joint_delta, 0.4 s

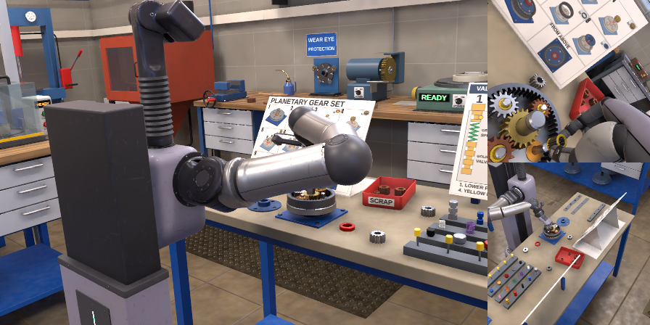R joints 150 75 49 135 -100 -73 59, 416 -188 899, -1 -1 -100, 100 0 -1, 4, tips 13 28 104, 13 51 106, 5 38 52, -8 36 47. Torso joints 607. Base. Camera -599 -863 1268, 71 66 -24, 67 -74 -6

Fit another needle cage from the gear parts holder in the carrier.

R490511486510475509506496t501508497i501492497m500500500r500500500 B500500500
